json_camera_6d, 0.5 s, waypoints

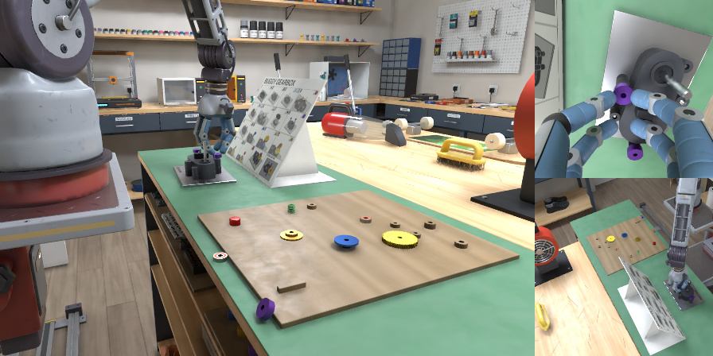R -148 -85 1082, -7 94 32, -83 12 -54, 15, tips 18 -15 147, 18 15 147, -18 15 147, -18 -15 147. Base. Camera 289, 0 -96 -27
{"arm": {"position": [-0.148, -0.085, 1.082], "rotation": [0.553, 0.304, -0.776, -0.830, 0.122, -0.544], "gripper": 0.015, "thumb": [0.018, -0.015, 0.147], "index": [0.018, 0.015, 0.147], "middle": [-0.018, 0.015, 0.147], "ring": [-0.018, -0.015, 0.147]}, "base": [0.000, 0.000, 0.000]}

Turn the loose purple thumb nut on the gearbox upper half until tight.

{"arm": {"position": [-0.146, -0.084, 1.083], "rotation": [0.458, 0.319, -0.830, -0.886, 0.096, -0.453], "gripper": 0.006, "thumb": [0.018, -0.010, 0.147], "index": [0.018, 0.010, 0.147], "middle": [-0.018, 0.010, 0.147], "ring": [-0.018, -0.010, 0.147]}, "base": [0.000, 0.000, 0.000]}
